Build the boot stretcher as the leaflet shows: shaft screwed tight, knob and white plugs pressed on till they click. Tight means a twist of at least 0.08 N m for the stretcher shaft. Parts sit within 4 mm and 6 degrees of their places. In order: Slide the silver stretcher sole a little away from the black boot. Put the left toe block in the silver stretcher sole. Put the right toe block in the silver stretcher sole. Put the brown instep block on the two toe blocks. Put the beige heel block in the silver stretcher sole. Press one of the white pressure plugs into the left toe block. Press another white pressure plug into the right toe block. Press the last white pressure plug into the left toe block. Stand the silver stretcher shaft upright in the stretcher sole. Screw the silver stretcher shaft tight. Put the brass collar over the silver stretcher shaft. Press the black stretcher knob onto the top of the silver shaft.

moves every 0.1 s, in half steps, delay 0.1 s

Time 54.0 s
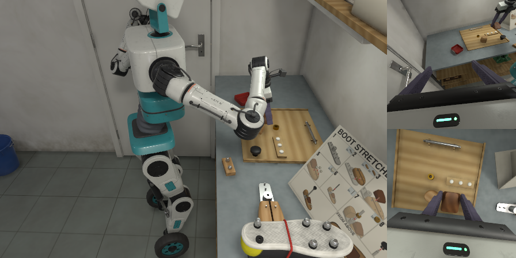C537 R580676496526597498492500400057e542632428 L477632621580559488484502401128e393657606

hold
B496500495
B486500481
B472501463
L497498497 B462502449
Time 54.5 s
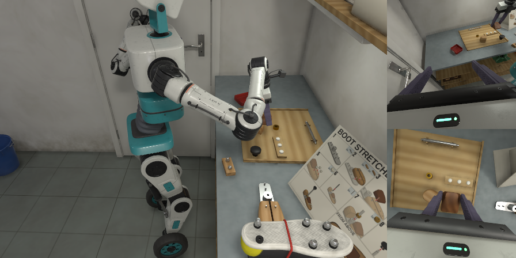C537 R578677493525597497489499401057e538632426 L478632620579560486482502402128e393657607

R497496497 B458502444
B462502449
B472501463
B486500482
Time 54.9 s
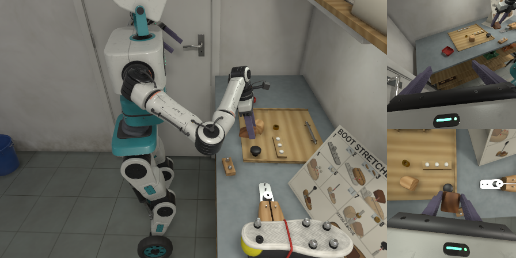C537 R555676469525597493474500403057e505632410 L476632611576559474467502406128e391657612

R503502503
L503502501
R503502501
hold
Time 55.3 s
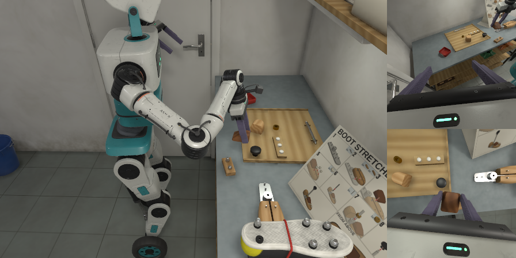C537 R550676466525597492471500404057e499632407 L476632609575559472464502407128e390657613

hold
hold
R502502493500494500500
R504504482500486500500
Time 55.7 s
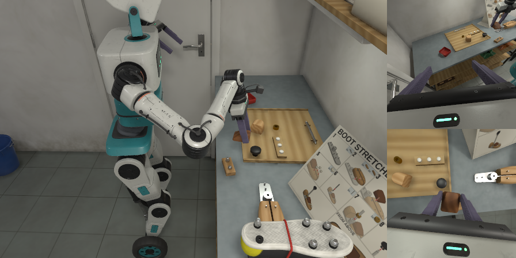C537 R551676466525597492471500404057e499632407 L476632609575559472464502407128e390657613

R506506470500476500500
R507510461500468500500
R510512456500464500500
R511512454500464500500
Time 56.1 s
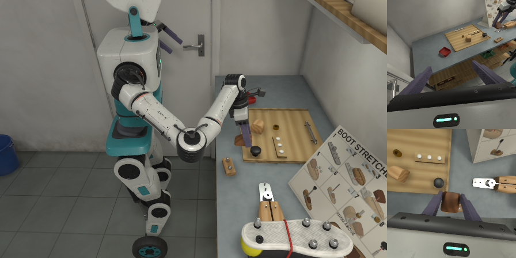C537 R552678460526597496488500401057e494630401 L476632609575559472464502407128e390657612

R510510452500464500500
R508512452500462500500
R508512452502462499500
R509510454500462500500
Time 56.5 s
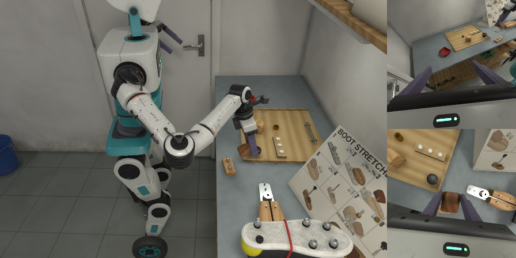C537 R554681450526597504516500401057e486628393 L475632609575559472464502407128e390657612

R508510452500462500500
R508512452500462500500
R508512452500464500500
R508512452500464500500
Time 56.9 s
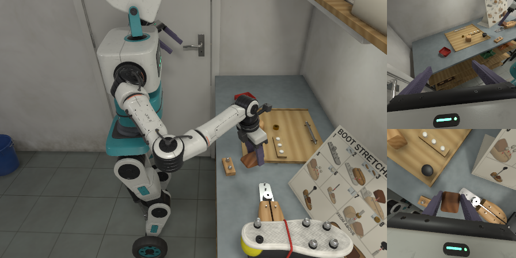C537 R556683439523597511543500410057e479626389 L476632609575559472464502407128e390657612

R508512452500462500500
R508512452499462498500
R508512452499462498500
R508510452498462501500
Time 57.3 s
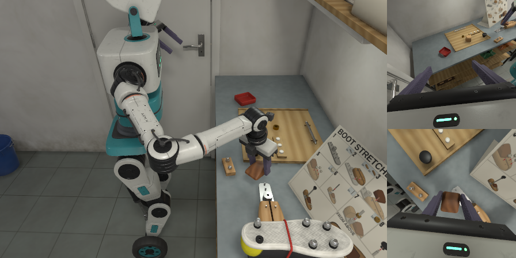C537 R558686429520596518566500425057e476624387 L476632609575559472464502407128e390657612

R508510452498462501500
R508512452500462500500
R506512451500462500500
R506512451497462499500
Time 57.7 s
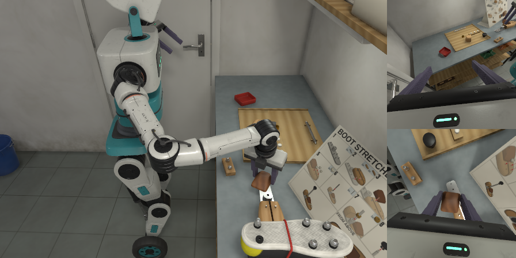C537 R560688418514597522585500447057e477625387 L476632609575559472464502407128e390657612

R508512450497462499500
R507512453498462501500
R507510459500464500500
R506510464499468498500
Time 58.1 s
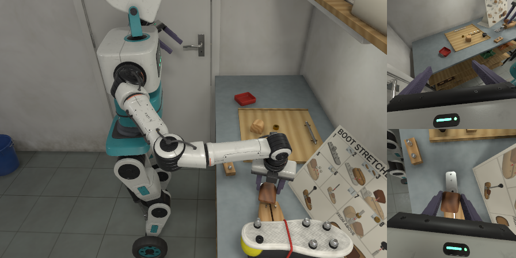C537 R561691408507597525596500473057e482625390 L475632609575559472464502407128e390657612

R503508473497478499500
R502510482498488501500
R502512489498494501500
R502516493
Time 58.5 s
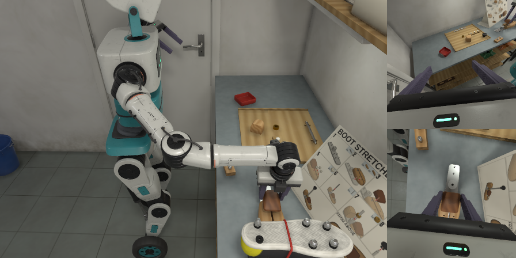C537 R562693402503597526600500490057e486626393 L475632609575559472464502407128e390657612

R501512496
hold
hold
hold
hold
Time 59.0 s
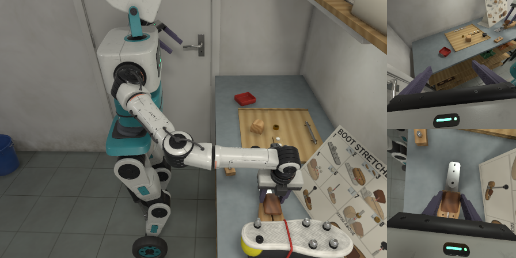C537 R563695401502597525600500491057e487626394 L476632609575559472464502407128e390657612

R500502500502500499500
R498506501
R498510501
R498510501
R500510500
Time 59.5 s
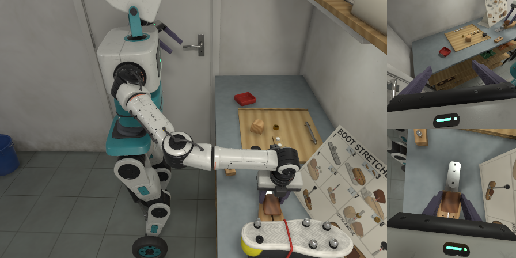C537 R562696401503597526600500491057e486627393 L476632609575559472464502407128e390657613

R500510500
R500512500
R500512500
R500508500
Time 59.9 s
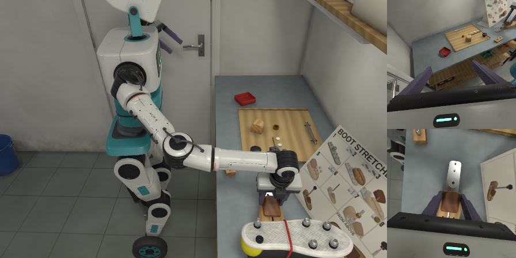C537 R562699401503596526600500491057e486628394 L476632609575559472464502407128e390657613

hold
R500504500
hold
hold
R500500500
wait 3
R500500500500500500514
R500500500500500500511
hold
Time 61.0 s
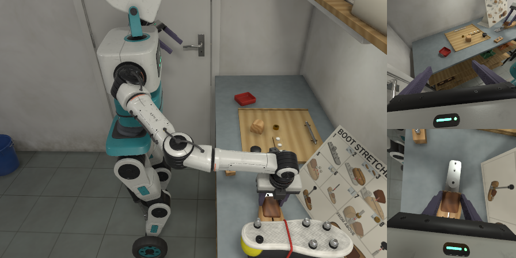C537 R562699401503597526600500491057e486628394 L475632609575559472464502407128e390657612

hold
hold
hold
hold
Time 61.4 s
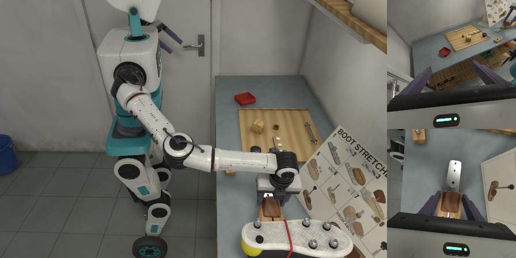C537 R562699401503597526600500491068e486628394 L476632609575559472464502407128e390657613

hold
R501484502
R503468508502500499504
R512464534504504499500
R522470567506508498500
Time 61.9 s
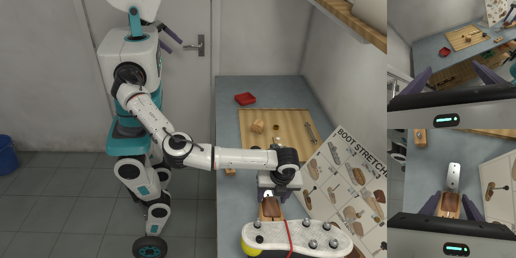C537 R563695402503596527600499491068e486627393 L475632609575559472464502407128e390657613

R530476589508510497500
R533478599508510497500
R533480603508512497500
R533480603509512497500
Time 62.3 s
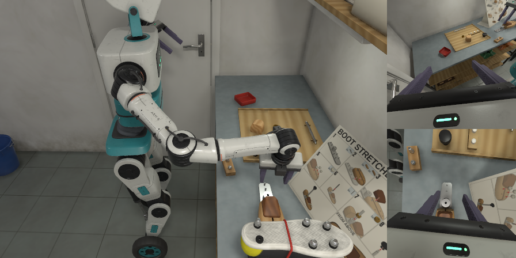C537 R569690422507595531599498483072e489627396 L475632609575559472464502407128e390657613

R528482603510512499500
R526484603510512499505
R523488606509512497500
R519492606509512497503
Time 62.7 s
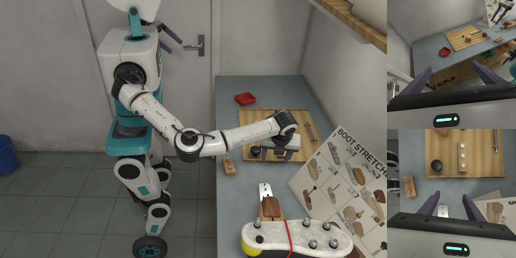C537 R575686444511592537597498474073e494629401 L476632609575559472464502407128e390657613

R512496606509510497500
R509498607509510497500
R505502609509512497500
R500506608509512497500
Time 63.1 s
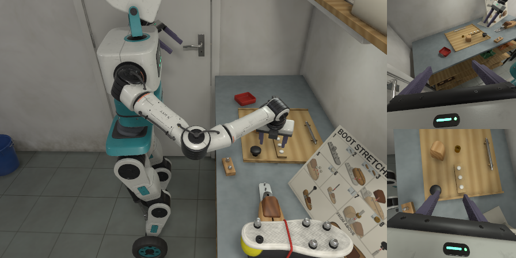C537 R578685468517590541594498466075e498632407 L476632609575559472464502407128e390657613

R498510607508512497500
R493512606508512497504
R491512605509510497500
R490514603509510497505
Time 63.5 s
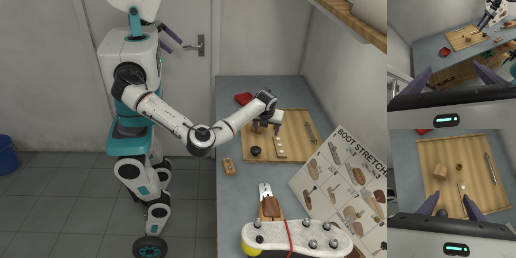C537 R577687491522587545590499457075e502636415 L476632609575559472464502407128e390657613

R491512601508512497500
R491512594508510497500
R492510573508508497500
R493506547
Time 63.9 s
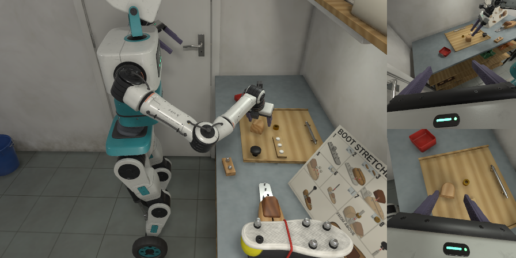C537 R574690513527584548587500450080e505641424 L476632609575559472464502407128e390657613

R497502522502502499500
R500500506
hold
hold
R503514503
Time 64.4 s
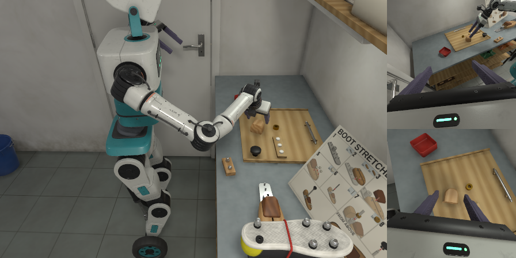C537 R574691517529583548586500449080e506642428 L476632609575559472464502407128e390657613

R507526508
R506536511
R505538509
R505538507
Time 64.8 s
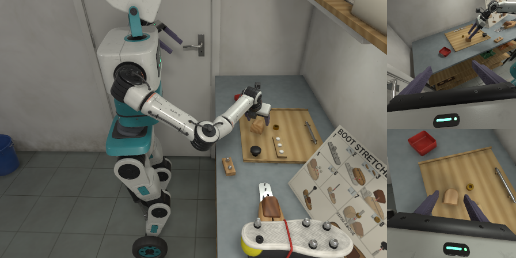C537 R575695518528583548586500449080e506644430 L476632609575559472464502407128e390657612

R504534505
R503530503
R501526502
R500516500
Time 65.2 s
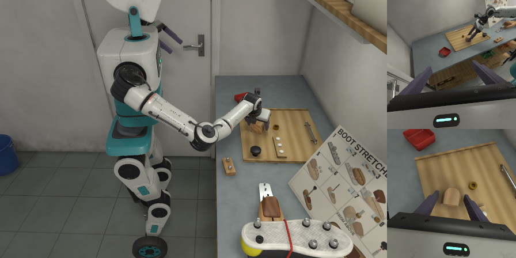C537 R576703520528583548586500449080e505647432 L476632609575559472464502407128e390657612

hold
hold
R500500500499500498460
R500500500499500498460
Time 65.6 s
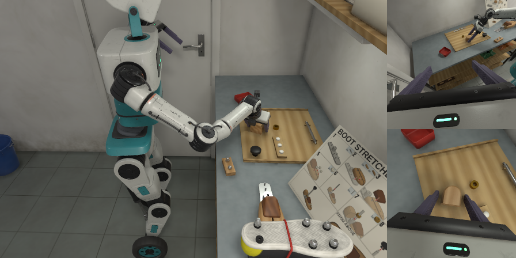C537 R576705520529583548586500449080e505648433 L475632609575559472464502407128e390657612

R500500500500500500460
R500498500500500500460
R501498502500500500490
R501498502500500500490
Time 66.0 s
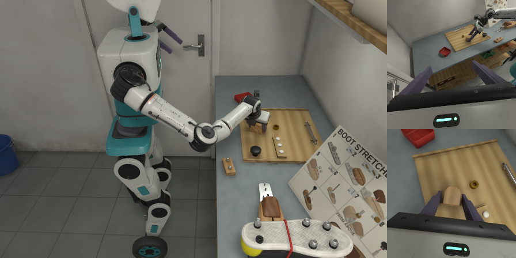C537 R576705520529583548586499449062e505648432 L476632609575559472464502407128e390657612

R500498500500500500490
hold
R500500500
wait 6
R500498500
hold
hold
R501480497
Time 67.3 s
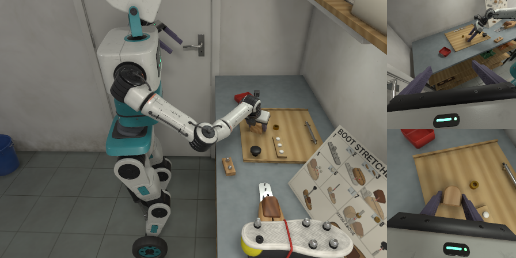C537 R576705520529583548586500449062e505648433 L476632609575559472464502407128e390657613

R501464491
R505462460500496500500
R508468427500490500500
R513472406501486502500
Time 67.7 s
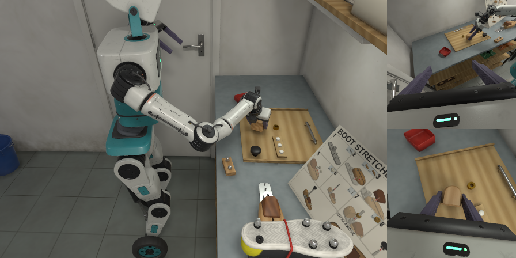C537 R576699516529583548587499450062e505645429 L475632609575559472464502407128e390657612

R513474400501486502500
R512478396500486500500
R509480395500486500500
R505482394500484500500
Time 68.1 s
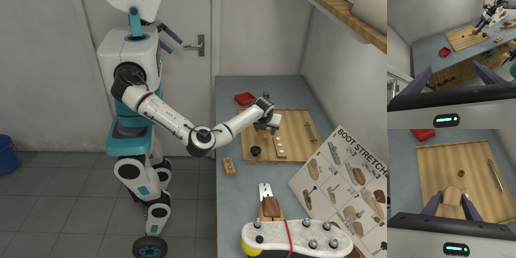C537 R579694495523583551591500459062e502641417 L476632609575559472464502407128e390657612

R498486393500484500500
R491494393500486500500
R485500393498486501500
R478506395498484501500
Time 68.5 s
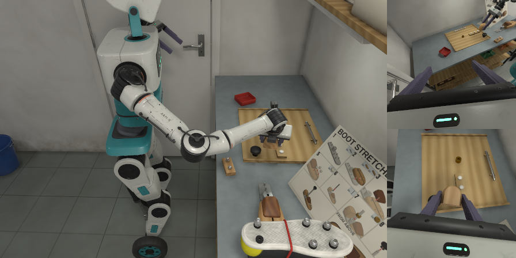C537 R579691472517582554595500470062e497637408 L476632609575559472464502407128e390657612

R470508398500484500500
R464514398500486500500
R462516399500486500500
R462518405498486501500
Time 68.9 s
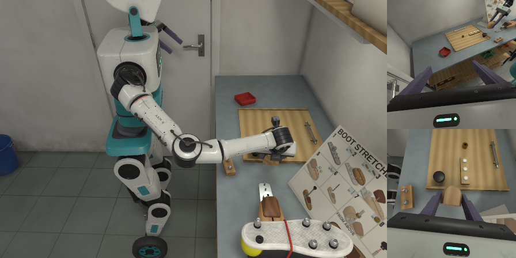C537 R573692449511582555598499481062e491635401 L476632609575559472464502407128e390657612

R468518416498486501500
R475514437500490500500
R483512459500494500500
R489516476
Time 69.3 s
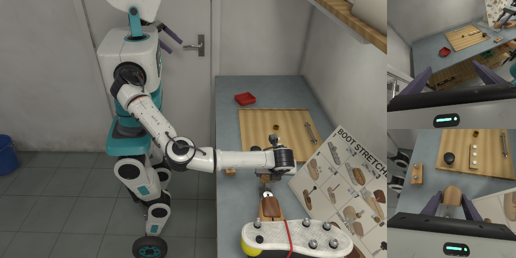C537 R566696431506582556600499490062e487634397 L476632609575559472464502407128e390657612

R496518489
R499512496
hold
R500500500
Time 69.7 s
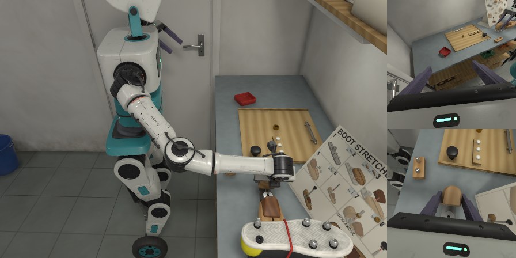C537 R564699428505583556600499491062e487635397 L476632609575559472464502407128e390657612

hold
hold
R500504500501500502500
R501508497
R502510499
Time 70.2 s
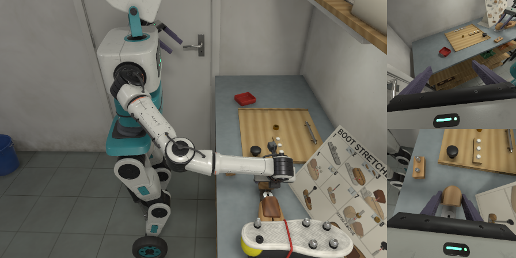C537 R564700428505583556600500491062e487635397 L475632609575559472464502407128e390657613

R500510500
R498510501
R500510500
R500510500
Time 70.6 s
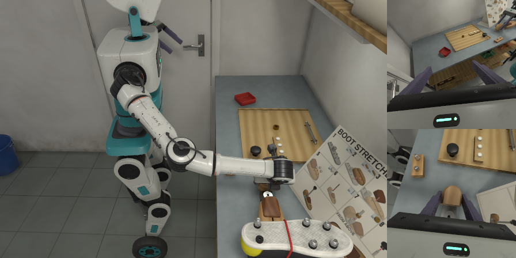C537 R564702428505583556600500491062e487636398 L476632609575559472464502407128e390657613

R500510500
R500510500
R500510500
R500506500
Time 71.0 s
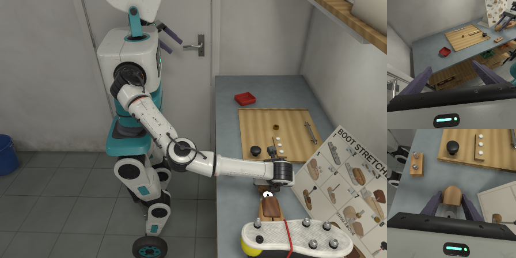C537 R565705427505583556600500491062e488636399 L476632609575559472464502407128e390657613

hold
hold
R500504500500500500515
R500504500500500500510
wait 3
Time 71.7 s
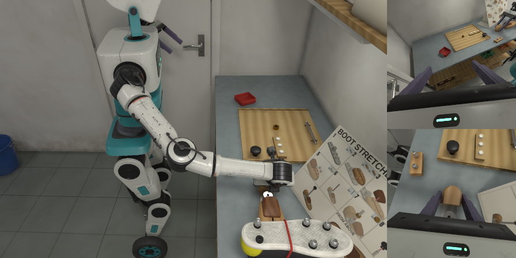C537 R565705427505583556600500491072e488637399 L475632609575559472464502407128e390657612

hold
hold
hold
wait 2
R501482502
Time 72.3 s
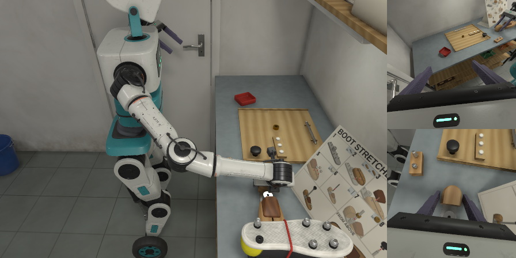C537 R565705428505583556600500491072e488637399 L476632609575559472464502407128e390657612

R504464505
R514448521500506500500
R523444541502516499495
R530458553504522499500
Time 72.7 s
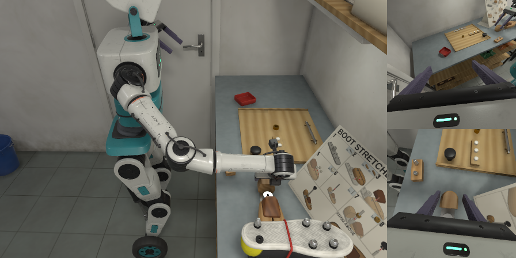C537 R567697431507582556599500488072e487635397 L476632609575559472464502407128e390657613

R532476554504528499487
R533486552504532499500
R533488550503536497479
R534488554505536496500
